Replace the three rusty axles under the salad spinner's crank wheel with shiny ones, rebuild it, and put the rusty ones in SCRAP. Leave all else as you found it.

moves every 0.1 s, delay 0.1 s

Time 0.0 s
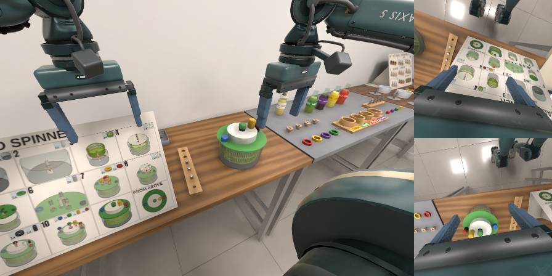C536 R543546334499600501414500449110e606507297 L447545318500600499414499449110e407503256 E470536

hold
R500498500 L500498500
R500492500e500492500 L500492500e500492500
R500484500e500484500 L500484500e500484500
R500477500e500478500 L500477500e500478500
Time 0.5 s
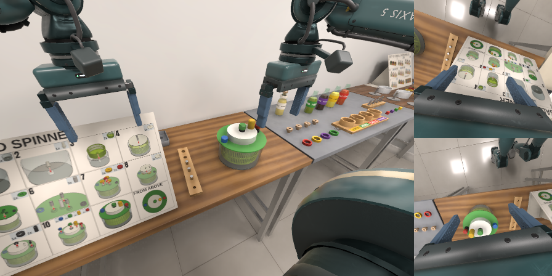C536 R543546334499600501414500449110e606507297 L447545318500600499414499449110e407503256 E470536

R500473500e499475499 L500473500e501476500
R500474500e499475499 L500474500e501476500
R500477500e500478500 L500477500e500477500
R500478500e500478500 L500478500e500478500
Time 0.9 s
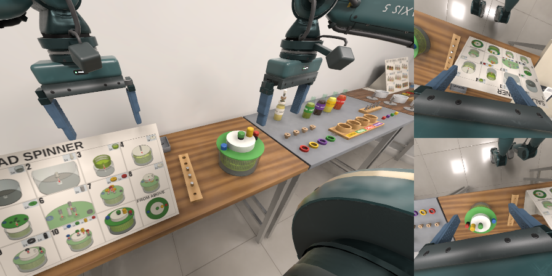C536 R543545334499600501414500449110e606506297 L447543318500600499414499449110e407502256 E470536

R500480500e500479500 L500479500e500479500
R500479500e500479500 L500479500e500479500
R500479500e500479500 L500479500e500479500
R500479500e500479500 L500480500e500479500
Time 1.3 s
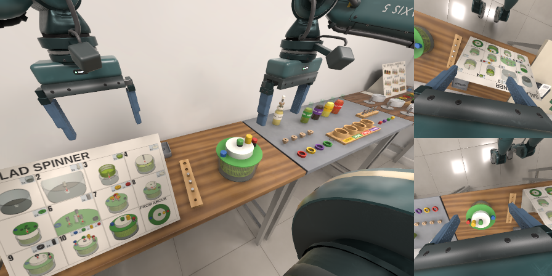C536 R543544334499600501414500449110e606506297 L447543318500600499414499449110e407502256 E470536

R500481500e500480500 L500481500e499480500
R500485500e502482501 L500485500e498481500
R500493500 Le498488500
L500499500
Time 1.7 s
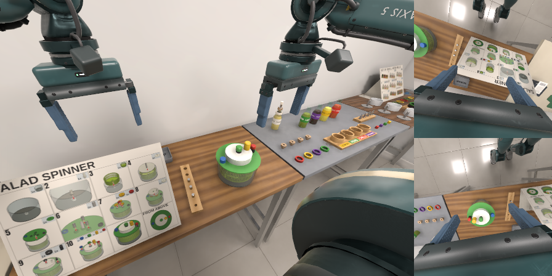C536 R543547334499600501414500449110e606507297 L447545318500600499414499449110e407503256 E470536

hold
hold
hold
hold
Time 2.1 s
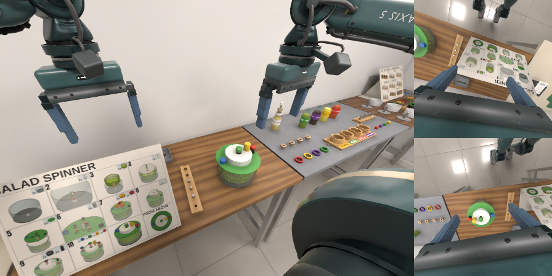C536 R543546334499600501414500449110e606507297 L447545318500600499414499449110e407503256 E470536

B501499499
B502496496
B504492492
B506489488
B508485485
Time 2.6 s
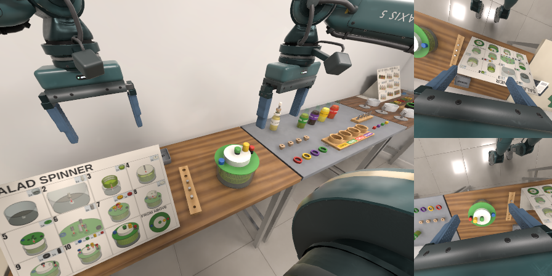C535 R543546334499600501414500449110e607507297 L447545318500600500414499449110e408503258 E470536

B509482481
B511479478
B512476475
B514473473
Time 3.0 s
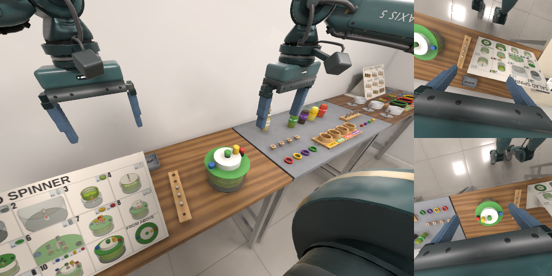C536 R543546334499600501414500449110e608507297 L447545318500600499414499449110e408503258 E470536

B515471469
B516469467
B517466465
B518463463
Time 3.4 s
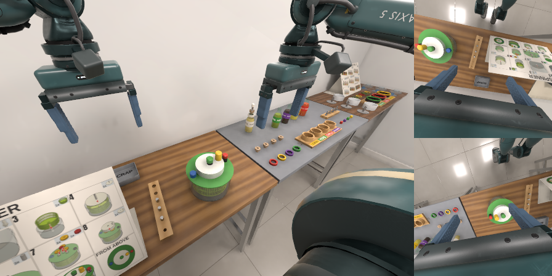C536 R543546334499600501414500449110e609507298 L447545318500600499414499449110e409503259 E470536

B519462461
B519460459
B519460458
B520459457
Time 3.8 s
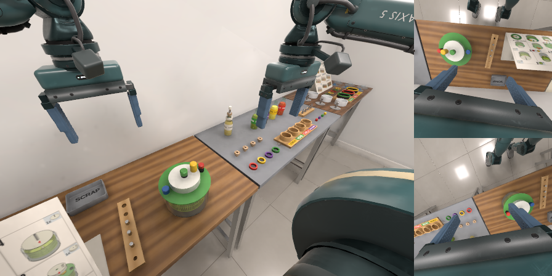C536 R543546334499600501414500449110e609507297 L447545318500600499414499449110e409503260 E470536

B521459457
B521458457
B520458457
B520459458
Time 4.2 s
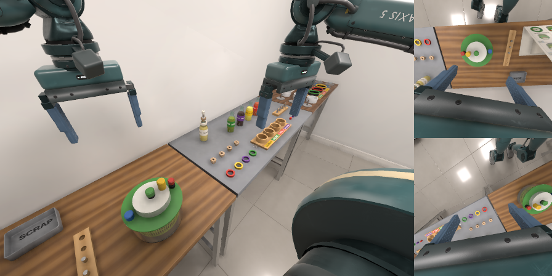C536 R543546334499600501414500449110e609507297 L447545318500600499414499449110e409503260 E470536

B520460459
B519461459
B519461460
B518463462
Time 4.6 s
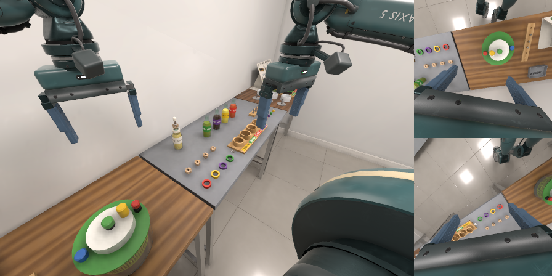C536 R543546334499600500414500449110e609507297 L447545318500600499414499449110e409503259 E470536

B518465464
B516468467
B515470469
B513473472
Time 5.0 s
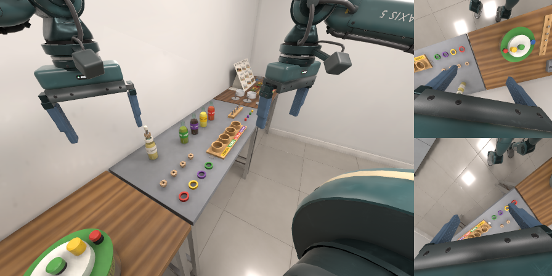C536 R543546334499600500414500449110e608507297 L447545318499600499414499449110e408503258 E470536

B512476474
B511479477
B510482481
B508485485
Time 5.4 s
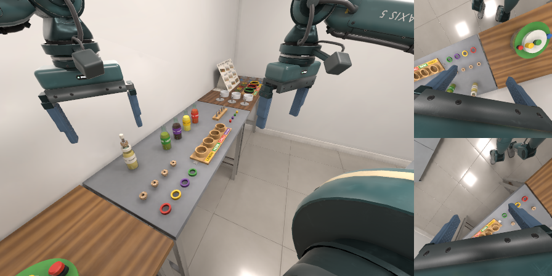C536 R543546334499600500414500449110e607507297 L447545318499600499414499449110e408503257 E470536

B506488488
B504491491
B503495495
hold
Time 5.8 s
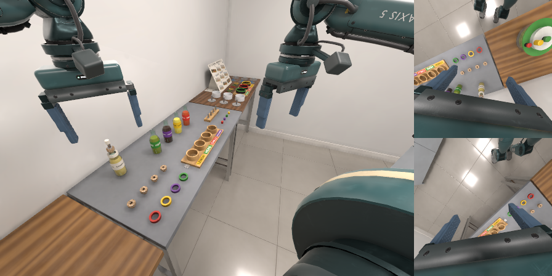C536 R543546334499600500414500449110e606507297 L447545318499600499414499449110e407503256 E470536

hold
hold
hold
hold
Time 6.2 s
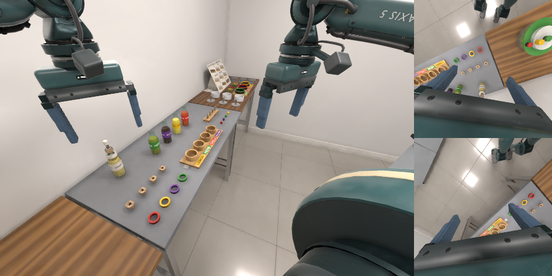C536 R543546334499600501414500449110e606507297 L447545318500600499414499449110e407503256 E470536

hold
hold
hold
E512502
E537506
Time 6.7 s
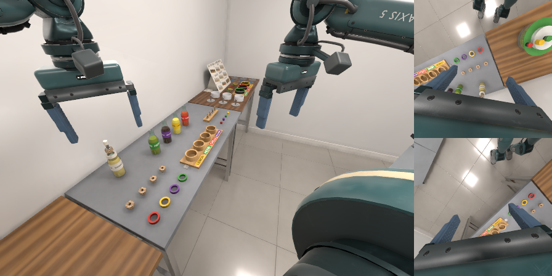C536 R543546334499600501414500449110e606507297 L447545318500600499414499449110e407503256 E470536

E570511
E604516
E630520
E645523
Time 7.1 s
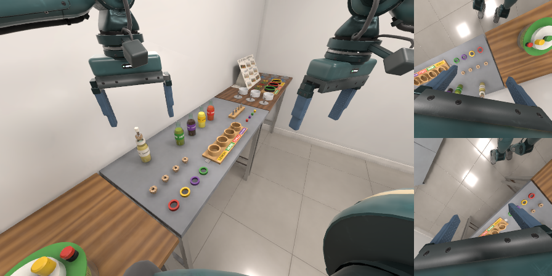C538 R572545317500600501403500477110e622506263 L476544330499600500403499476110e419502283 E487538

E648524
E638522
E616518
E583513
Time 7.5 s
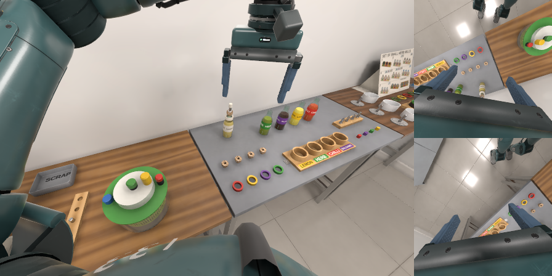C544 R610543262500600501407500536110e621504189 L538542327499600500407499536110e465500320 E522544

hold
hold
hold
hold
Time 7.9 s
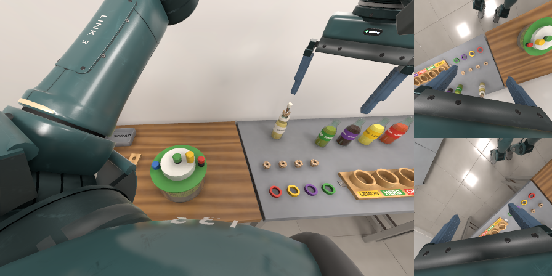C546 R615543238500600501417500555110e609503164 L558541317499600500416499555110e485499326 E534546

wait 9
R500501500
R499503501501501502500
R498505502503502504500e501506496
R497507503505503505500e501509494
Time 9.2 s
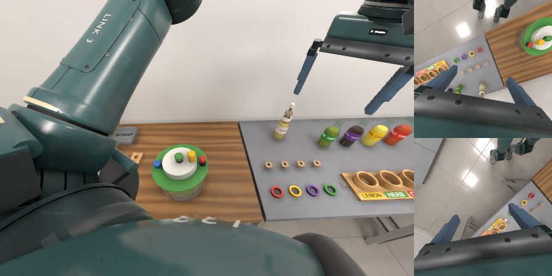C546 R614543238498600502418498557110e609505163 L558541316499600500417499555110e486499326 E534546

R495509503505504507500e501510493
R494511505506505509500e502513493
R493513508508506511500e503516493
R490514510509507513500e504520493
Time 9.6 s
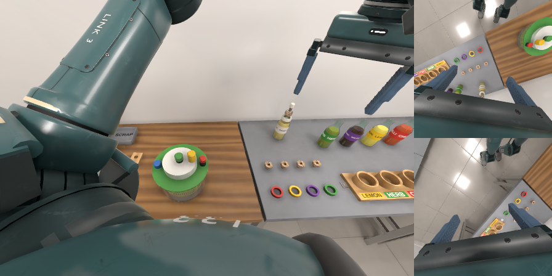C546 R612547239488599511422484561110e610510160 L558541316499600500417499555110e486499326 E534546

R487514512509507514500e505522494
R485514516510507516500e506525495
R483514519511507518500e506527496
R479513522511508520500e507530499
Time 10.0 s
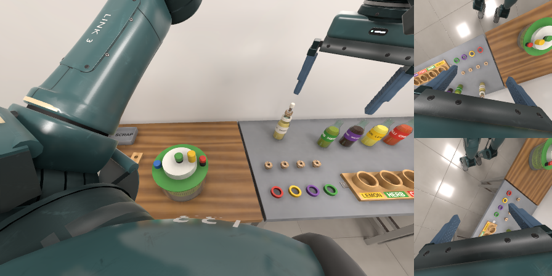C546 R607553245468591526435459564110e612520158 L558541316499600500417499555110e486499326 E534546

R476510525510507521500e508529502
R473507528509506522500e510531506
R470505530508506524500e511530510
R467501532507505525500
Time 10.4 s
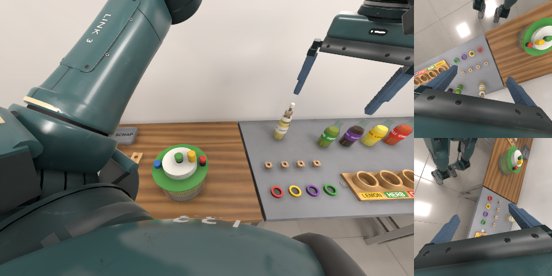C546 R596557256446573541458434562110e616533161 L558541316499600500417499555110e486499326 E534546

R464498533506504526500e511528518 Le500500500
R461496533504503526500e512525522
R459493533501502526500e512522526
R457492531498501525500e512518529
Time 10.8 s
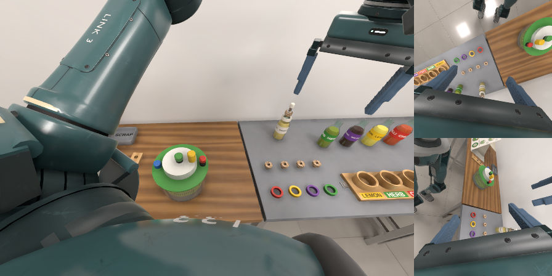C546 R581556269425546548489420559110e621544170 L558541316499600500417499555110e486499326 E534546

R455491529496500524500e511517533
R454492526494499522500e510513536
R453493523491498520500e510507536
R453495520489497518500e509501538
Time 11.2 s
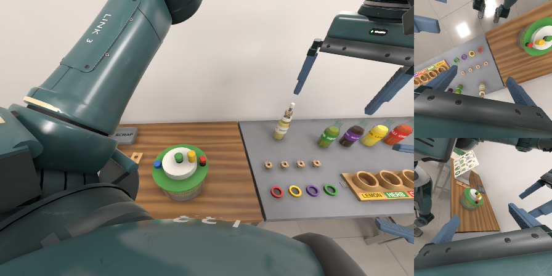C546 R562552280413522545515426565110e625549185 L558541316499600500417499555110e486499326 E534546

R454499517487497515500e507497539
R456503513485498512500e505492538
R457507510483498509500e504489537
R461511508483499507500e502485536
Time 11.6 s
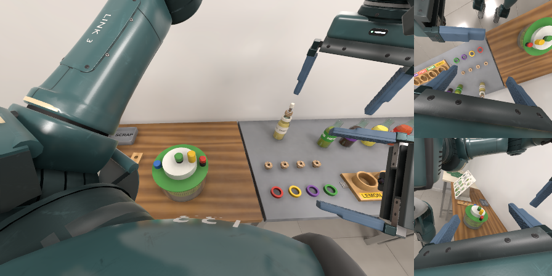C546 R543552287408512538525445580110e628547201 L558541316499600500417499555110e486499326 E534546

R464516506483499504500e501483534
R469520503482500501500e498481533
R474522501482501499500e497479530
R479525500483502497500e496478526
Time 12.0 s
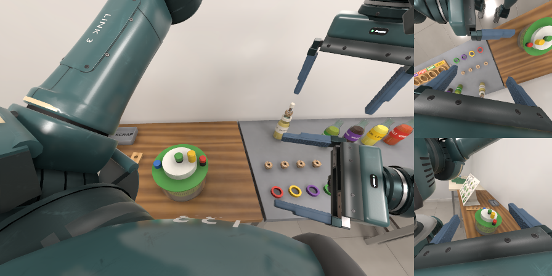C546 R528559289407517533526468591110e627539215 L558541316499600500417499555110e486499326 E534546

R484526499485503496500e495479523
R489526498486504495500e494479520
R493525498487504494500e494478518
R496523498489504494500e493480516
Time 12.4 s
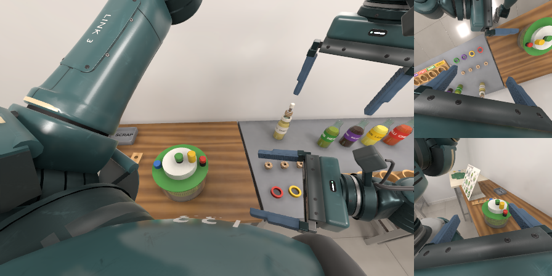C546 R522570288410529532530488595110e625531224 L558541316499600500417499555110e486499326 E534546

R499521498491504494500e494481513
R501519498492504495500
R502515498494503495500
R502512498495502496500
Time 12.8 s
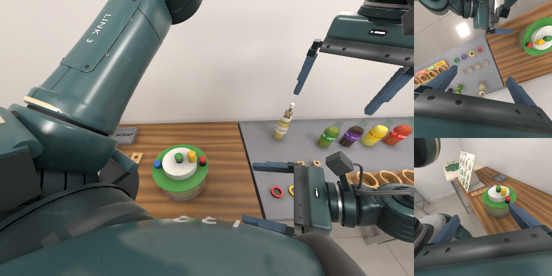C546 R521579287414540532534497594110e622525228 L558542316499600500417499555110e486499326 E534546

R502508500497502497500
R501504500498501499500
hold
R501500500
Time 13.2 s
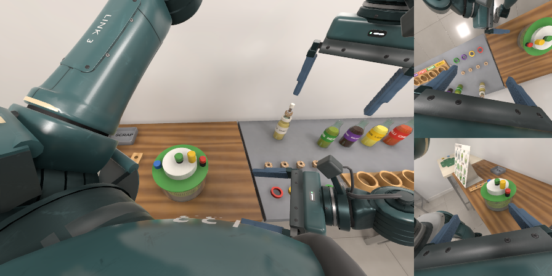C546 R522582287416544532536500593110e622523229 L558542316499600500417499555110e486499326 E534546

hold
hold
R494503508500500500476 L495503501500496500460
R488506517 L489506502500492500460
R481511527498501500500 L482510505500487500460
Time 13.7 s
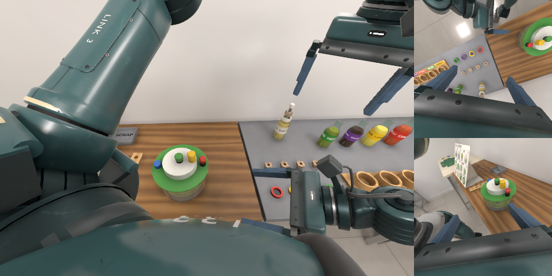C546 R520583289416544532536500593101e620525234 L557543317499600500415499552102e483499327 E534546

R477513534497502501500 L478512507500483500460
R474515537 L477513508500482500460
R474514538500500500500 L477513509500482500464
R474515538502500499500 L476512510500481500500
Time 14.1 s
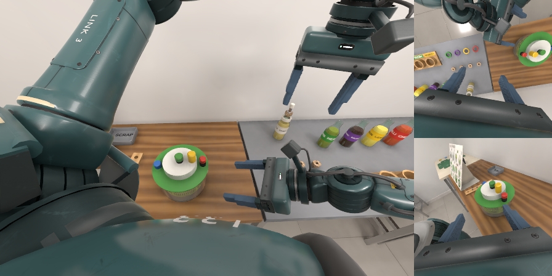C546 R511588303416545532537503593086e611530250 L548548319499600500405499531066e474500331 E534546

R475514536503499499500 L476512512500481500500
R480511529 L476512513500482500500
R487507520501500499500 L477512513500482500500e475502504
R494504510 L478510513500482500500e476501503
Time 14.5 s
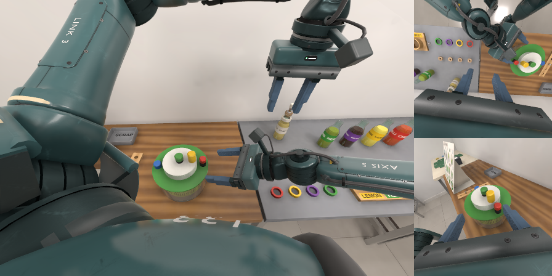C546 R501593316416544532536501593086e602536260 L538553324500600500400500505044e463502334 E534546

L478509513500482500500e477503503
R500500500 L478509512500481500500e477504503
L479510511500481500500e478504502
L480509509500482500500e479503501
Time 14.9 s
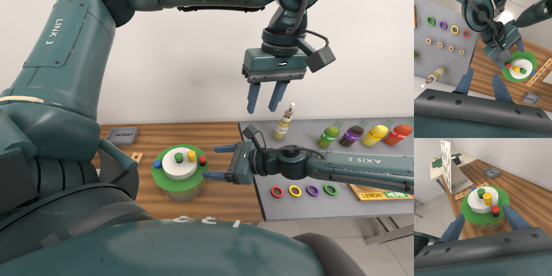C546 R500593318417545533537500593086e601535261 L529556329500600500403500477044e453503335 E534546

L480509508500482500500e480503500
L480509506500482500500e480503500
L480509505500482500500e481503499
L481509503500482500500
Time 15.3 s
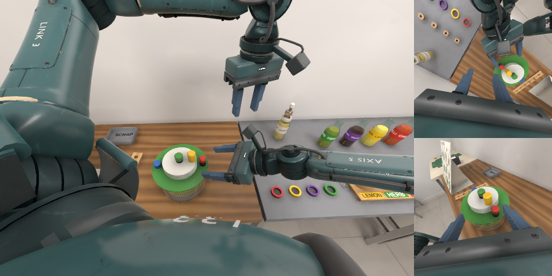C546 R500593318417545533537500593086e601535261 L520560332500600500412500453044e445504335 E534546

L481509501500481500500
L481509500500481500500
L481510500500482500500
L481511499499482500500
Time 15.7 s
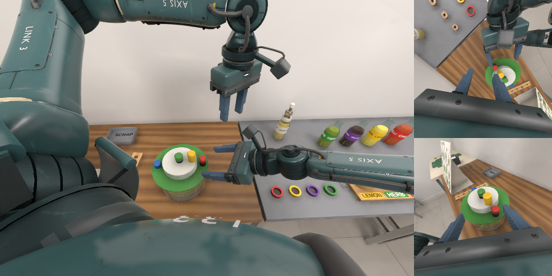C546 R500593318417545533537500593086e601535261 L512564332500600501428500431044e437506334 E534546

L481511499499482500500
L482511499500482500500
L482511498500481500500e483504496
L482512498500481500500e483504495
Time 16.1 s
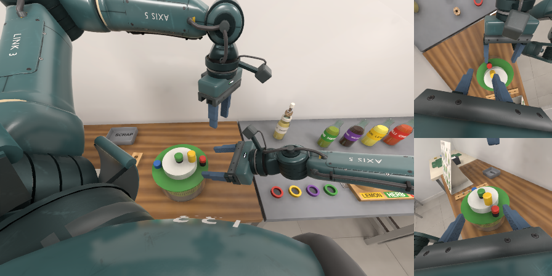C546 R500593318417545533537500593086e601535261 L505569332500600500448500414044e429509333 E534546

L482512498500482500500
L482512498500482500500
L482511499500482500500
L482511499500482501500
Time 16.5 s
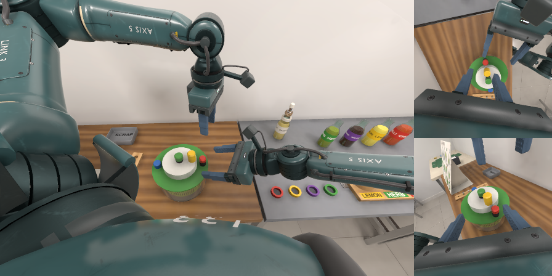C546 R500593318417545533537500593086e601535261 L497574331501600500473500404044e422512331 E534546

L482512498500482501500
L482512498500481500500
L482512498500481500500
L483512498500482500500
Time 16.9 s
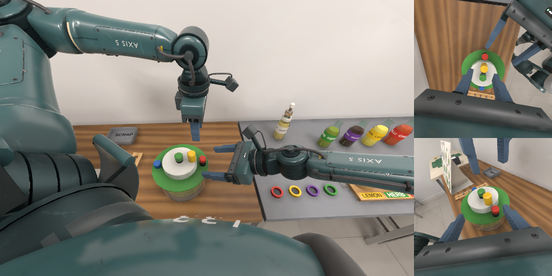C546 R500593318417545533537500593086e601535261 L490579330500600500500500400044e414517328 E534546

L483513498500482500500
L483513499499482500500
L483513499500481500500
L483513498500481500500
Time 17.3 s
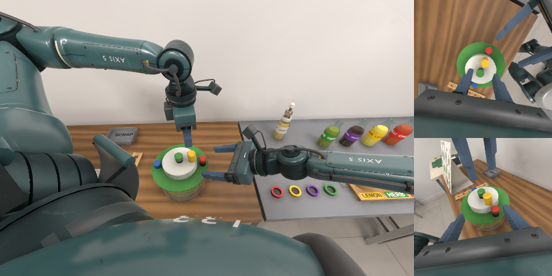C546 R500593318417545533537500593086e601535261 L483584329500600500526500403044e407523325 E534546

L484513498500482500500
L485512499500482500500e484519490
L487512499500483500500e487518491
L490510499500486500500
